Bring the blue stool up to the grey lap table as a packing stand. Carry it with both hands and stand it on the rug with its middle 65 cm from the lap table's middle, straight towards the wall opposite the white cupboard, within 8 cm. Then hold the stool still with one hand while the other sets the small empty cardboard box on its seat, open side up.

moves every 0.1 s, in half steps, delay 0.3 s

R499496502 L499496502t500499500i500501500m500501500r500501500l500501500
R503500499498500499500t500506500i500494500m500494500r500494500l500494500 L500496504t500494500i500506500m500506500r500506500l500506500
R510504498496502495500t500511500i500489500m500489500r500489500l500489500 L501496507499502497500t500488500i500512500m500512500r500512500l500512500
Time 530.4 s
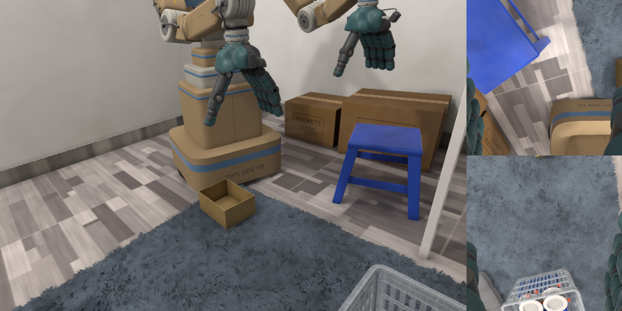C525 R501557440500600500590500544156t500404681i543593684m514593684r486593684l457593684e453501507 L605543499500600500410500457157t500597680i543407683m514407683r486407683l457407683e580502574

R522512493490504493500t500511500i500489500m500489500r500489500l500489500 L505496512496506495500t500488500i500512500m500512500r500512500l500512500
R536520487483508489500t500510499i500489500m500489500r500489500l500489500 L507496517493510492500t500490500i500511500m500511500r500511500l500511500
R552528482478514486500t500509499i500489500m500489500r500489500l500489500 L513496527492514489500t500490499i500511500m500511500r500511500l500511500
R562534480474518484500t500510499i500490499m500490499r500490499l500490499 L516496533491518486500t500490500i500511500m500511500r500511500l500511500
R563538479473522486500t500510499i500490499m500490499r500490499l500490499 L521494538490518484500t500490500i500511500m500511500r500511500l500511500
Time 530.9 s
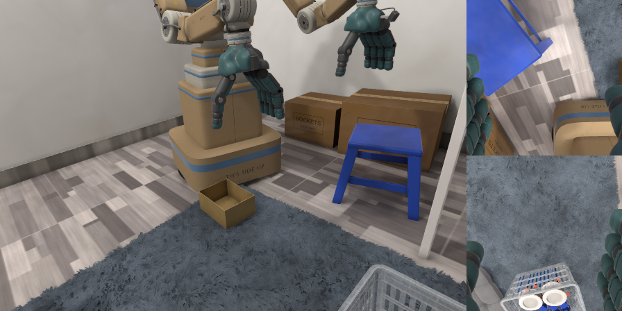C525 R507560438505600493591498541139t500415681i543580684m514580684r486580684l457580684e454503510 L606542501504600497408502461138t500584681i543420684m514420684r486420684l457420684e581504578

R563538479472522485500t500510500i500489500m500489500r500489500l500489500 L522496541490518481500t500490500i500511500m500511500r500511500l500511500
R566536478471520483500t500511500i500488500m500488500r500488500l500488500 L520496540490520481500t500490500i500511500m500511500r500511500l500511500
R563538479473518479500t500511500i500488500m500488500r500488500l500488500 L520496540491520482500t500490500i500511500m500511500r500511500l500511500
R562536480472516476500t500511500i500488500m500488500r500488500l500488500 L521496538490520481500t500490500i500511500m500511500r500511500l500511500
R558534483472512476500t500511500i500489500m500489500r500489500l500489500 L518498539489520483500t500490500i500511500m500511500r500511500l500511500
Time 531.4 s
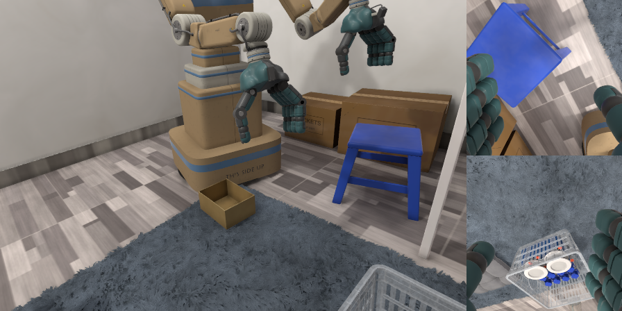C525 R524571431514594468597494523109t500429681i543563684m514563684r486563684l457563684e462505517 L611542511517597486404514477109t500571681i543437684m514437684r486437684l457437684e581511593

R555530490473508475500t500511500i500495500m500495500r500495500l500495500 L518496539489520483500t500490500i500512500m500512500r500512500l500512500
R550528495472504472500t500500499i500499500m500499500r500499500l500499500 L517496536491520482500t500490500i500505500m500505500r500505500l500505500
R545526501475500469500t500507500i500496500m500496500r500496500l500496500 L516496538491520482500t500490500i500505500m500505500r500505500l500505500
R538520504478498468500t500502500i500498500m500498500r500498500l500498500 L518496539490520481500t500489500
R531514509478496468500t500505500 L518496539490520481500t500498499
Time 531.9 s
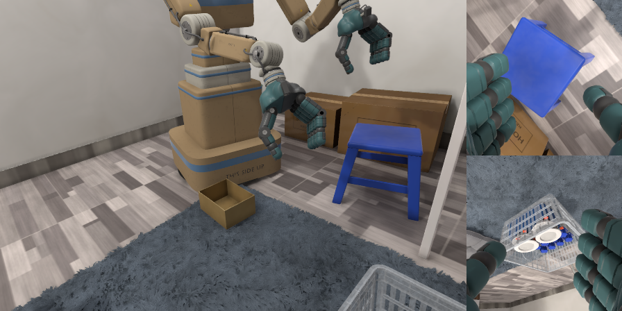C525 R540580426528579445596477516083t500442681i543551684m514551684r486551684l457551684e467505522 L617542521530591472404529494080t500558681i543453684m514453684r486453684l457453684e582513613

R526510516480492469500t500505500 L518496539490520481500t500489498i500507499m500507499r500507499l500507499
R523504521483490468500t500509500i500496500m500496500r500496500l500496500 L518496539490520481500t500496500i500501500m500501500r500501500l500501500
R519498524485488468500t500502500i500499500m500499500r500499500l500499500 L517494541490520481500t500492499i500503499m500503499r500503499l500503499
R514494525489486469500t500505500i500498500m500498500r500498500l500498500 L516494538491518482500t500499500i500498500m500498500r500498500l500498500
R511486526492484471500t500499500i500501500m500501500r500501500l500501500 L516494535493516483500t500501500
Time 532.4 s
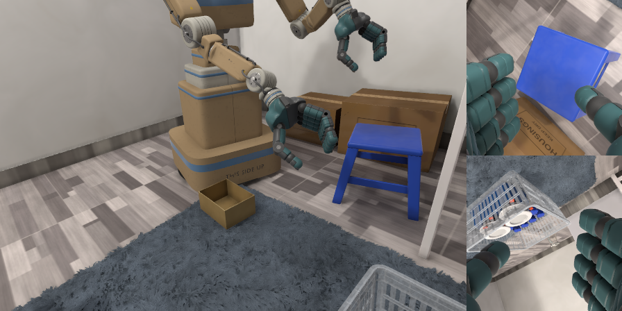C525 R550584428550556434585455527076t500447681i543548684m514548684r486548684l457548684e466507525 L622541531538582457411545508064t500548680i543458684m514458684r486458684l457458684e584509637

R512482529494482472500 L516494531493516483500
R515478537499480472500t500499500 L518494534493518483500
R515472541501476471500i500501500m500501500r500501500l500501500 L519494537491518482500
R517466545503474472500 L519494537492520480500
R519464546508472477500 L520496535492520480500
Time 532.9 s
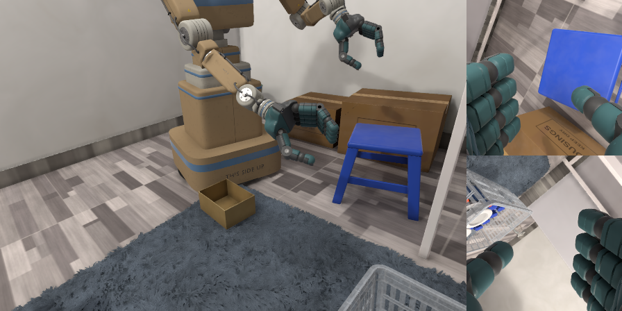C525 R555582436572535440565437541073t500449681i543548684m514548684r486548684l457548684e463509526 L627540540542572445422560519065t500547680i543456683m514456683r486456683l457456683e588498658

R524460549511470479500 L521496533492522480500
R525460547514470482500 L519498533494522481500
R525458547518470487500 L520498531494522481500
R527456543520468492500 L521498529496522482500
R527456543521468495500 L521498529496522482500
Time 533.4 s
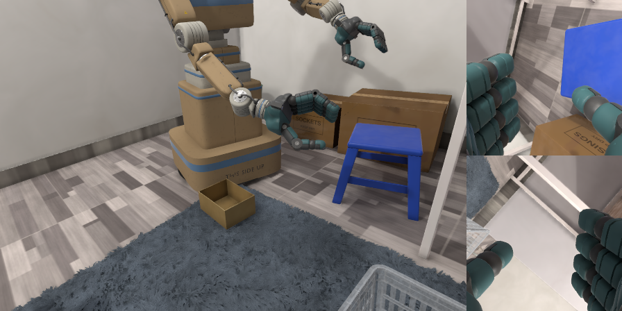C525 R562574449591522463538422549074t500449681i543548684m514548684r486548684l457548684e460511525 L633540549542561432439574529065t500547680i543456683m514456683r486456683l457456683e591482673

R528452542522470498500 L519498528495524484500
R528450542523470503500 L519498528497524485500
R527448539524470506500 L519498528498524483500
R525446538523472508500 L520498526498524483500
R523444539523472508500 L519496528497522485500
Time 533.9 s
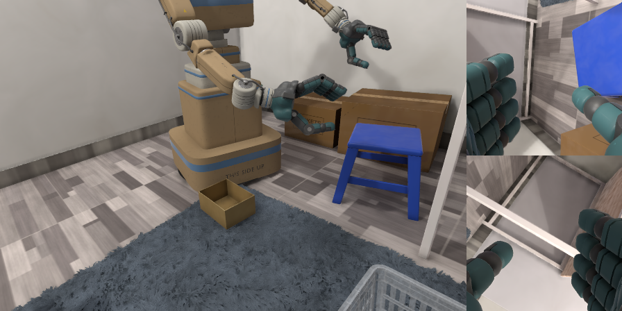C525 R570564461597523495524412540074t500449681i543548684m514548684r486548684l457548684e460509522 L638541555534552421459583537066t500547680i543456683m514456683r486456683l457456683e594470678

R521442542524472510500 L516494526497524485500
R520440544523472512500 L515496523498524486500
R519438546523472512500 L513498523499524488500
R518440548521474511500 L510500519499524488500
R517444545520476510500 L508500515501522489500
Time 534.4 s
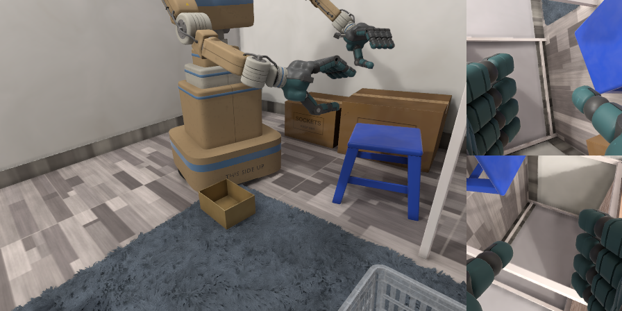C525 R576551473592531525524406526074t500449681i543548684m514548684r486548684l457548684e465502516 L644543561521545414481589542066t500547680i543456683m514456683r486456683l457456683e595467679

R515448541519478507500 L507500513504518493500
R509460530513484505500 L502500510504512497500
R503474520508490502500 L498500508503508499500
R499484511
R497490505
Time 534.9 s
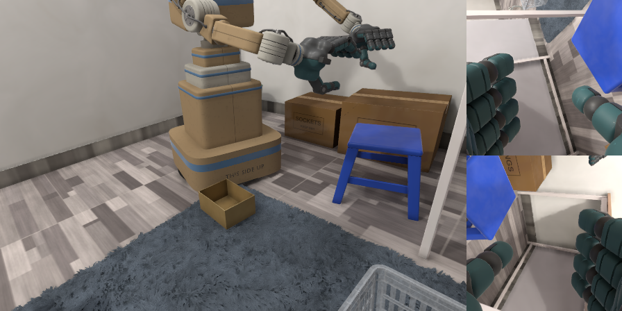C525 R581539484581532548529405515074t500449681i543548684m514548684r486548684l457548684e473493510 L646544564508545411495589545066t500547680i543456683m514456683r486456683l457456683e597467676

hold
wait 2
R498500504e507496495 L497500501
R498510504e507508495 L497510501e501520494
R495524504e505526496 L498520504e504526493
R496532503e502542496 L498528504500500500500e506530492
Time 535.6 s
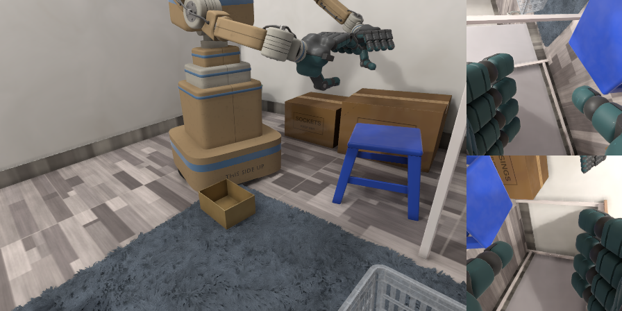C525 R581538485580532550528405514074t500449681i543548684m514548684r486548684l457548684e474492510 L646545565507546411496589546066t500547680i543456683m514456683r486456683l457456683e597467676

R496540503e502550496 L496538503e506538492
R496546503502500501500e505550496 L497546501500500500500e503548490
R496550503e505548494 L499548502e501552489
R496546503e505550496 L498544504500500500500e503548490
R496540503e501552498 L496540503e505540491
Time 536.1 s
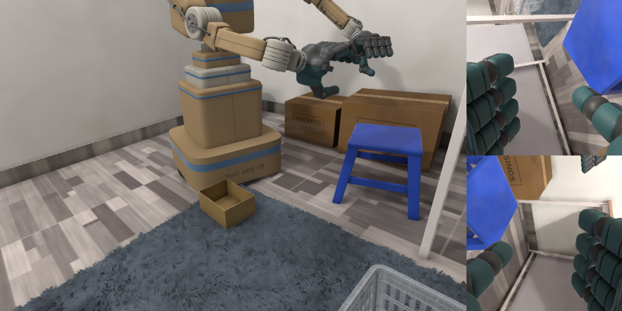C525 R581548485580532550529405514074t500449681i543548684m514548684r486548684l457548684e473505510 L646554565507547412496589546066t500547680i543456683m514456683r486456683l457456683e598475675

R496536503e501554498 L496536503e507536490
R498538504e502554496 L498536504e507536490
R498536504e501554498 L499534502e508534489
R498538504e502552496 L497536501e508534489
R499538502e502552496 L496538503e508536489
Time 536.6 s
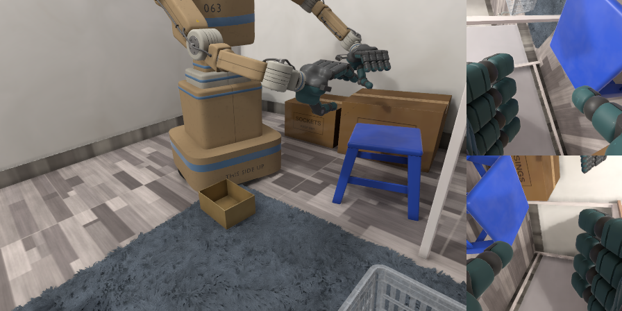C525 R581561485580532551529405513074t500449681i543548684m514548684r486548684l457548684e472522511 L646567565507547412496588547066t500547680i543456683m514456683r486456683l457456683e600485673

R497540501e502554496 L498540504e508538489
R497540501e502554496 L499538502500500500500e508538489
R496538503e502552496 L497534501e509532487
R498536504e502550496 L497532501e508532489
R499534502e502550496 L496532503e508530489
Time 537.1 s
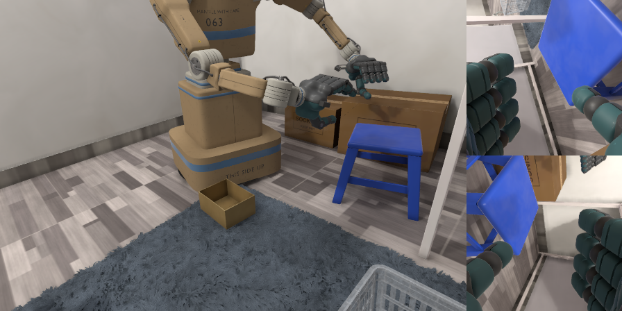C525 R581573485580532551529405513074t500449681i543548684m514548684r486548684l457548684e472538511 L646579565507547412496588547066t500547680i543456683m514456683r486456683l457456683e602493670

R499536502e503550495 L496536503e508534489
R499534502e503552495 L497534501e509534487
R497536501e502552496 L498534499e510532485
R497536501e503552495 L497534501e510534485
R500536500e503550495 L497534501e509534487
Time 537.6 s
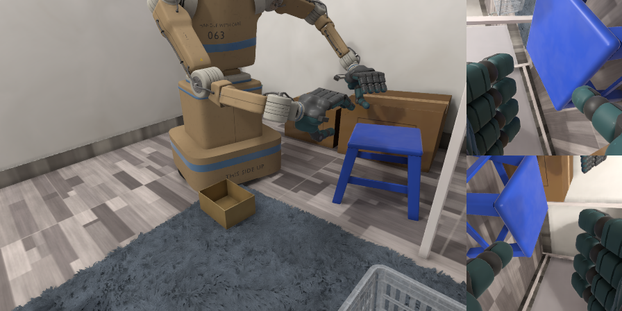C525 R581584485580532551529405513074t500449681i543548684m514548684r486548684l457548684e471554512 L646590565506547412496588547066t500547680i543456683m514456683r486456683l457456683e605499667

R500534500e505548496 L497532501e509534487
R500530500e503548495 L497530501e510530485
R500522500e502550496 L497522501498500499500e516518481
R500512500499500497500e502540496 L498510499e516510481
Re502518496 L500500500e508508489
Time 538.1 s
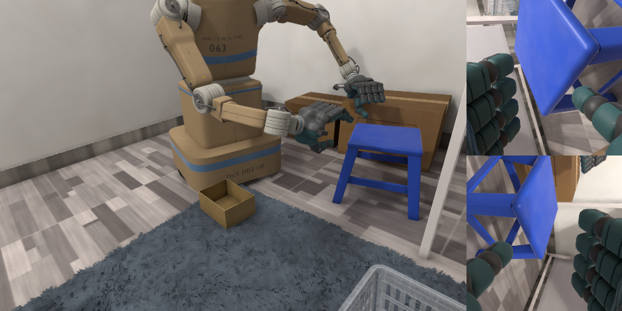C525 R581595485580532550529405513074t500449681i543548684m514548684r486548684l457548684e471568512 L646601565506547412496588547066t500547680i543456683m514456683r486456683l457456683e608506663

R500494500498500499500 L498492499
hold
hold
hold
R497500501 L497496501
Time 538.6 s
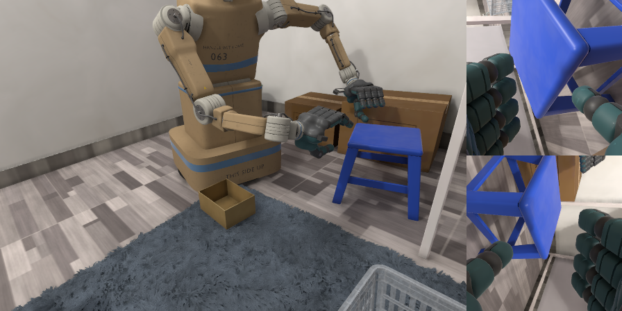C525 R581597485581532550529405514074t500449681i543548684m514548684r486548684l457548684e471574512 L646604565507546412496589546066t500547680i543456683m514456683r486456683l457456683e611505660

R497508501 L498502504
R496522500 L498510508501500498500
R496546500 L500524509
R494568499 L500538509501498498500
R494578499 L496548503
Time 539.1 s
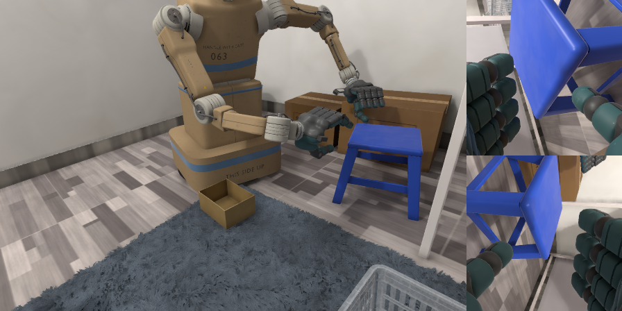C525 R581599485581532550529405514074t500449681i543548684m514548684r486548684l457548684e471574512 L646605565507546412496589546066t500547680i543456683m514456683r486456683l457456683e610508661

R494572499 L493546496
R499552502 L495532493500500500500
R503528504500500500500 L498516495
R503508504 L499502497500500500500
hold
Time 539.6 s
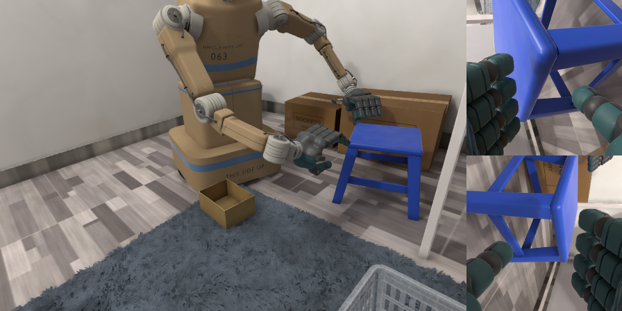C525 R580618485580531551528405514074t500449681i543548684m514548684r486548684l457548684e472571508 L646617565508546412497589546066t500547680i543456683m514456683r486456683l457456683e602526664

R499496502 L497494501
hold
hold
hold
R499494502
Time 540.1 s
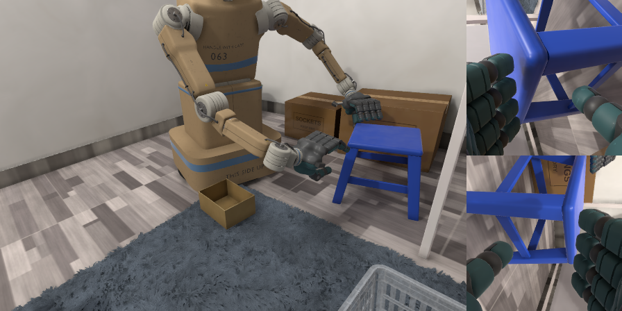C525 R581620485580531551528405514074t500449681i543548684m514548684r486548684l457548684e473571508 L646619564508546412497589546066t500547680i543456683m514456683r486456683l457456683e601527663

R499492502 L496490503
hold
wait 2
L499494493t500495500i500505500m500505500r500505500l500505500
L500492482
L502492465t500495500i500505500m500505500r500505500l500505500
